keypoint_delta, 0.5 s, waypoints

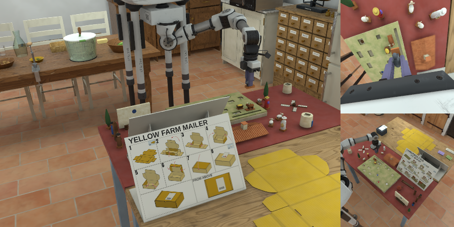R 353 652 1555, 0 100 0, 32 0 -95, 17. Base. Camera 847, -2 46 89, 100 5 0

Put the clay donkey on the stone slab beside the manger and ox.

R443584500503501483495501516 B500500500
